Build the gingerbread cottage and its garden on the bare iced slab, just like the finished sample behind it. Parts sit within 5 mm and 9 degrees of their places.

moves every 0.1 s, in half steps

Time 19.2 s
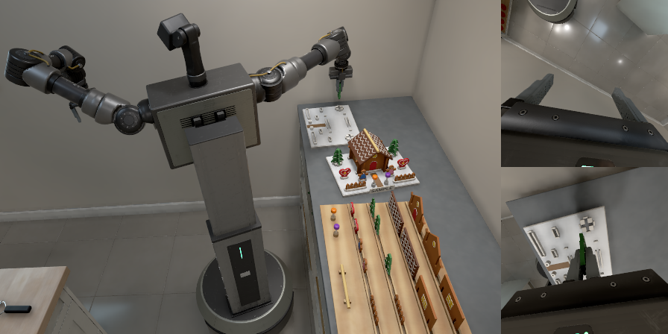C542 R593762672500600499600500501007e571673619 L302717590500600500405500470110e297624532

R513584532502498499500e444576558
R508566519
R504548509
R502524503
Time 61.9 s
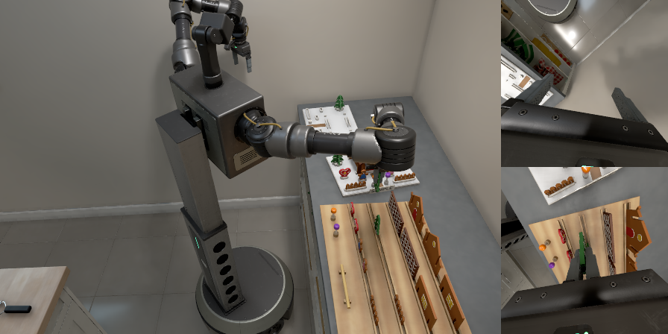C542 R594747489500600499600499496007e579660434 L470716676500600500443500582110e413624663

hold
hold
hold
hold
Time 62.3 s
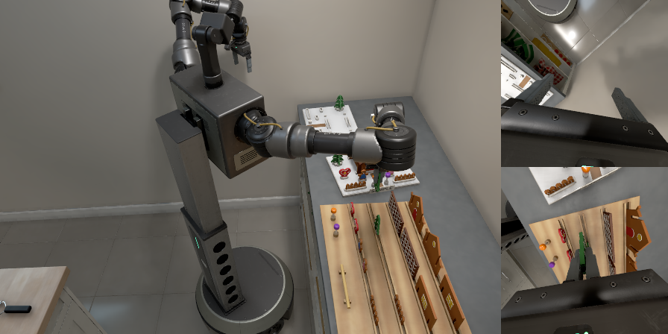C542 R594747489500600499600500496007e579660434 L470716676500600500443500582110e413624663

B500500507
B500500519
L498500501 B500500534
R499498506 B500500546
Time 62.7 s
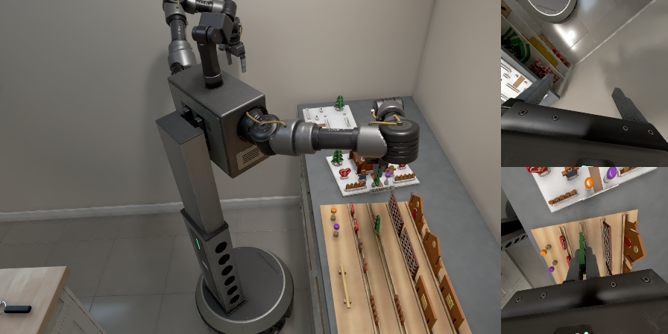C542 R596747499500600499600500503007e583660441 L460716677500600500438500578110e406624661

L495502503 B500500557
L494502502 B500500566
L496500500 B500500572
R500500500 L497498499 B500500577
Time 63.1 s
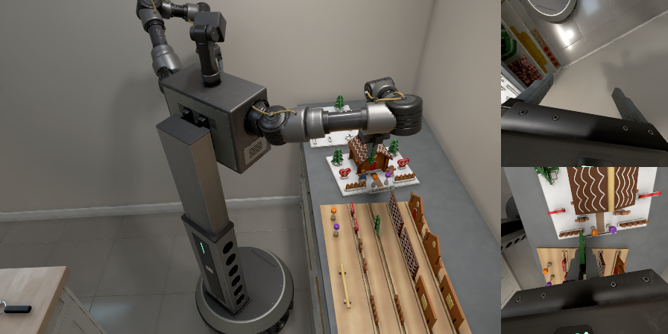C542 R596747531500600499597500523007e596660469 L427716677500600500424500564110e379624651

B500500576
B500500574
B500500571
B500500562
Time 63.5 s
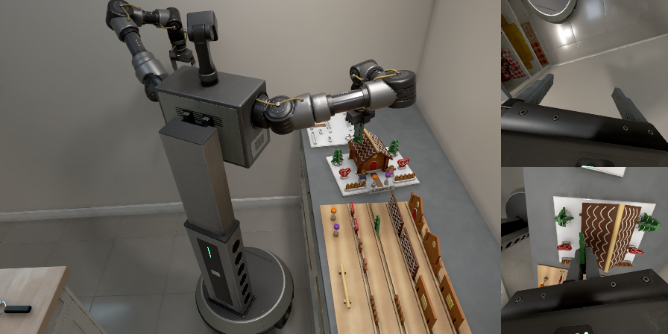C542 R590747563501600499590500543007e603660504 L394716670500600500412500547110e352624634

B500500553
R501500497 B500500542
R502500496 L503498498 B500500529
R502500496501500502500 L504498500 B500500515
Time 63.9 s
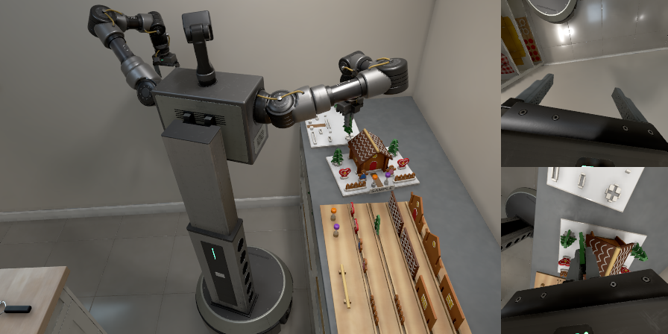C542 R584747579501600499585500553007e603660525 L377716663500600500407500536110e338624621

R504500495 L507500500
hold
hold
hold
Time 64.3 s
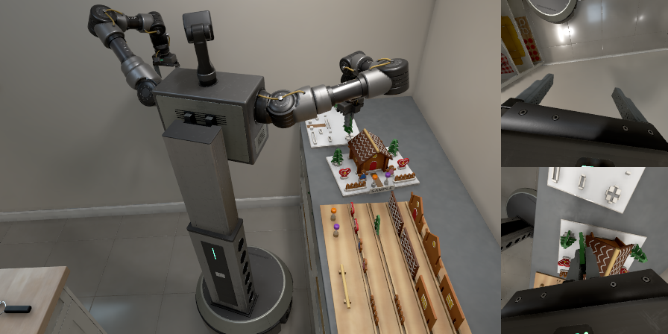C542 R585747579500600500585500553007e604660525 L378716663500600500407500536110e338624621

hold
R499500503
R505506516500504500500
R513514532500512500500
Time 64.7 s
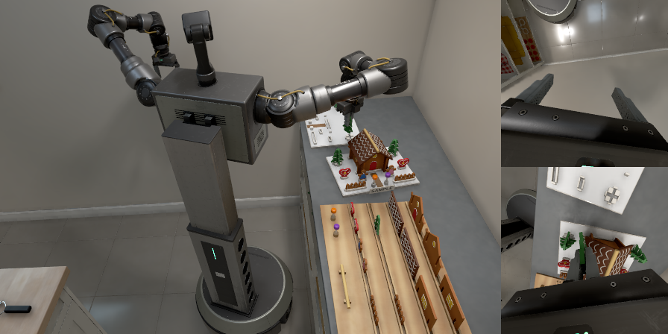C542 R585748581500600500586500552007e604660526 L377716663500600500407500536110e338624621

R524524559500526500500
R531530580500540500500
R534540597500554500500
R536546600500560500500
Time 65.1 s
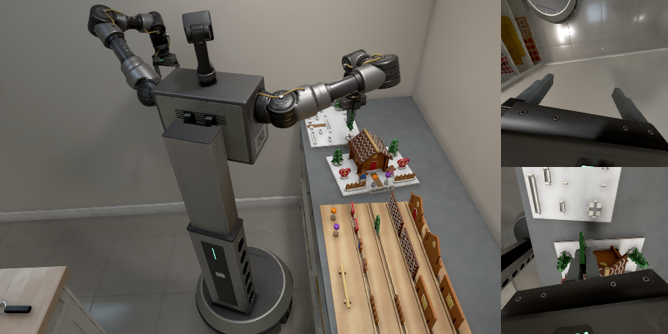C542 R591754597499600499597501524007e601662539 L378716663500600500407500536110e338624621

R533558588502552499500
R526568569502536499500
R518576546501520497500
R512578530e480542546
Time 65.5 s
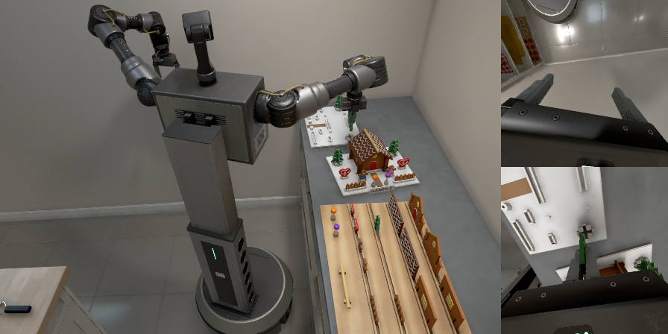C542 R596768609500600499600500502007e596671554 L378716663500600500407500536110e338624621

R507566515502502499500
R503550505
R500528500
hold
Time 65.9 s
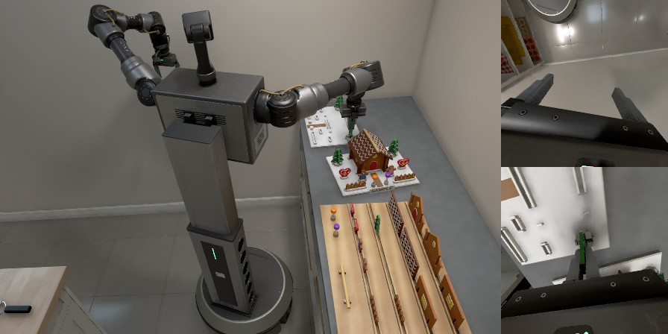C542 R597777611500600499600500502007e594677558 L378717663500600500407500536110e338624621

hold
hold
hold
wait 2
R500502500
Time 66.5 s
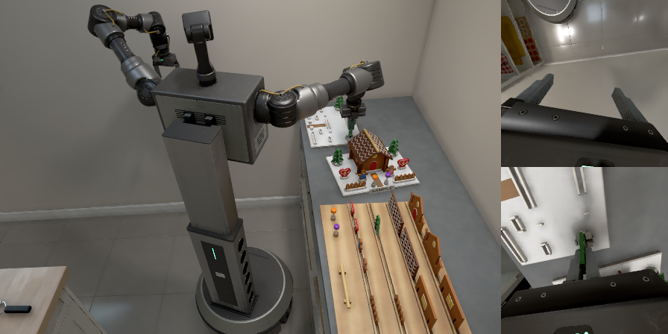C542 R597777611500600500600500502007e594677558 L378716663500600500407500536110e338624621

R502506499
R502510499
R500510500
R500510500
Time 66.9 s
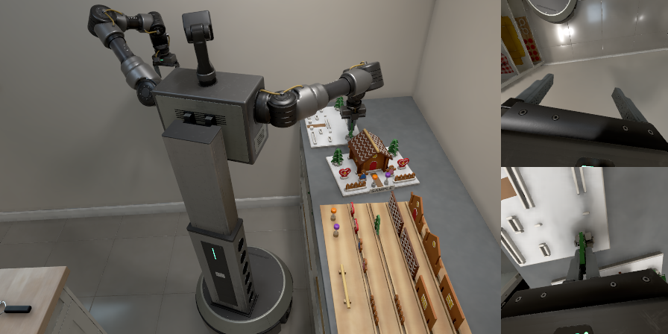C542 R597779611500600500600500502007e594678558 L378716663500600500407500536110e338624621

R500510500
R499510498
R499510498
R500510500
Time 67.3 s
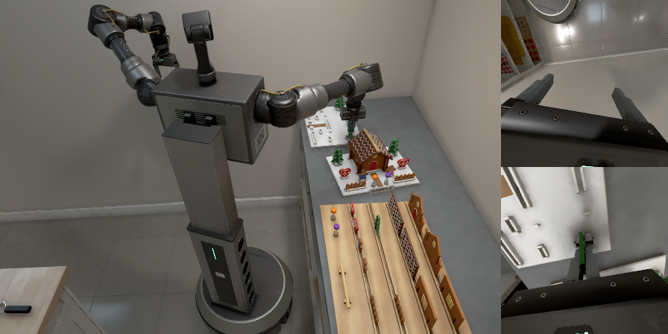C542 R597781610500600500600500502007e593679558 L378716663500600500407500536110e338624621

R500510500
R500510500
R500510500
hold
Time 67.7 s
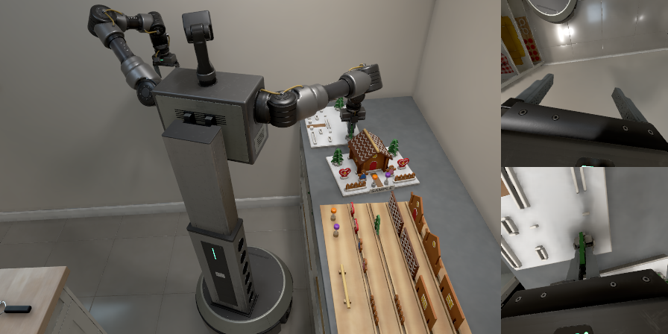C542 R597783611500600500600500502007e593680559 L378716663500600500407500536110e338624621

hold
hold
R500504500500500500517
hold
hold
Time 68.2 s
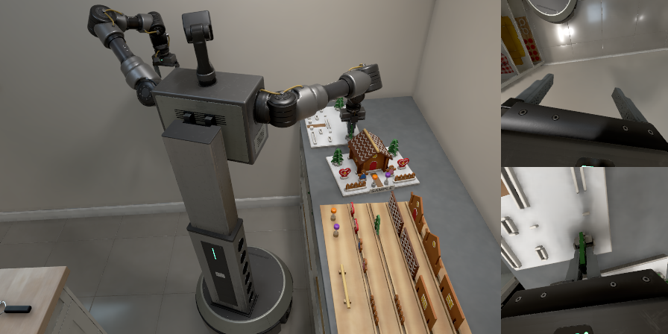C542 R597783611500600499600500502016e593680559 L378716663500600500407500536110e338624621

hold
R500500500
hold
R500494500
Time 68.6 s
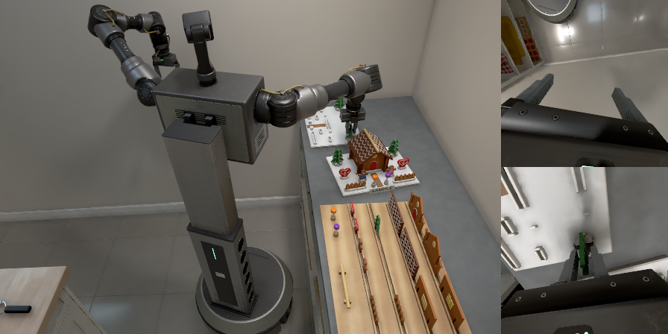C542 R597783611500600500600500502024e593681559 L378716663500600500407500536110e338624621

R500480500
R500462500
R500432496
R498408489500498500500
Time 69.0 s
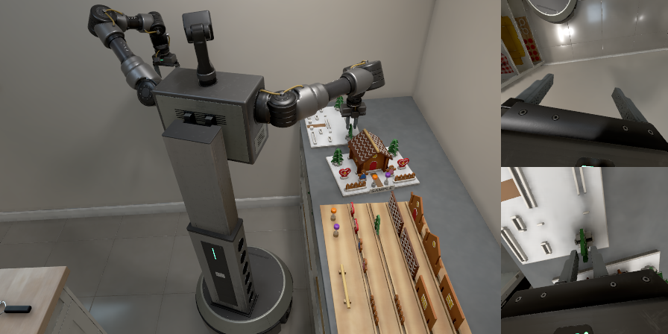C542 R597776611500600500600500502024e594676557 L378716663500600500407500536110e338624621

R496398464500486500500
R492402441500470500500
R493410426498460501500e525438424
R494420428498460501500
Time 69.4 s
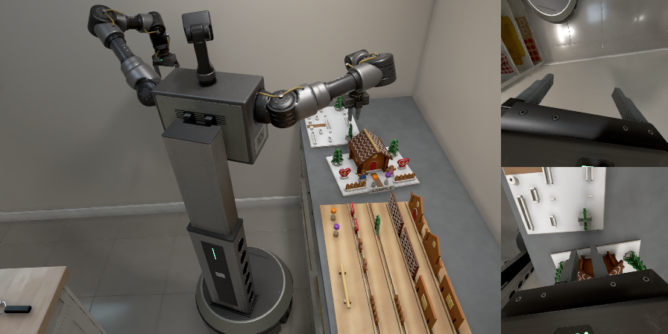C542 R596754599500600500598500522024e599664545 L378716663500600500407500536110e338624621

R494440442498470501500
R496458460498482501500
R497480481498492501500
R500492493
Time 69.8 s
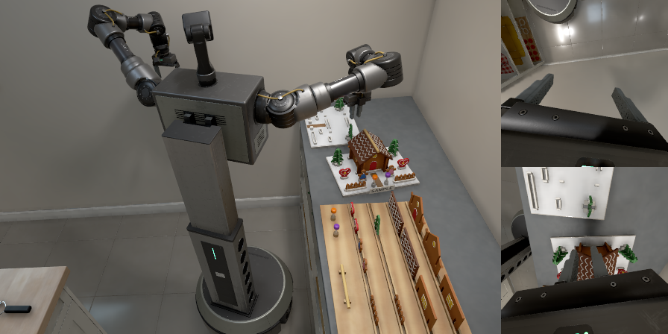C542 R595747592500600500594500533024e601659535 L378716663500600500407500536110e338624621

R499500498
hold
hold
hold
hold
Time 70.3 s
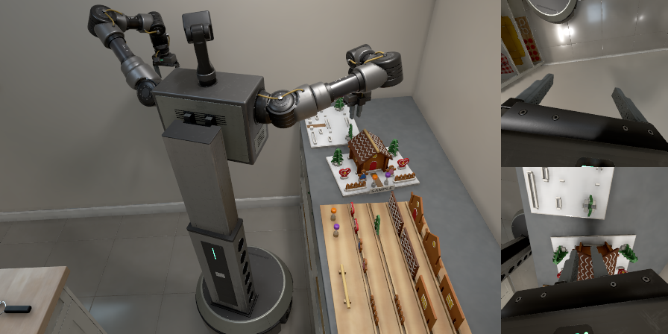C542 R595747592500600500594500533024e601659535 L378716663500600500407500536110e338624621

B500500494
B500500483
B500500469
R504502495 L506498498 B500500457
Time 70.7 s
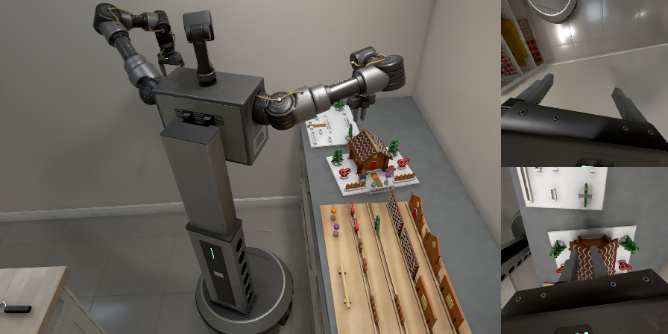C542 R599747583500600500596500527024e602659528 L386717667500600500409500542110e342624625

B500500446
L506498498 B500500438
R503500498 B500500431
B500500425
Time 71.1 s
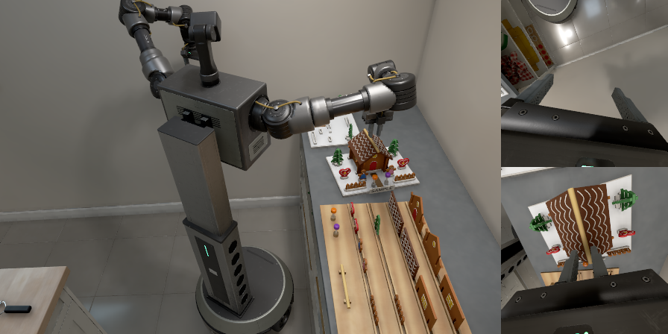C542 R608747552500600500600500508024e601659499 L416716675500600500419500558110e363624642

R499498498 L500500500 B500500423
B500500422
B500500423
B500500427
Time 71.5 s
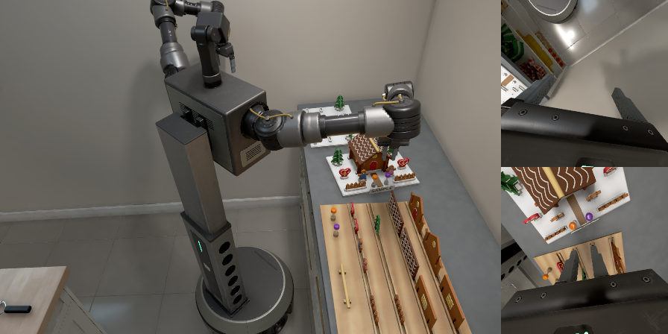C542 R611747514500600500599500486024e592659464 L452716677500600500434500575110e393624657

B500500431
B500500439
B500500449
L497500502 B500500460
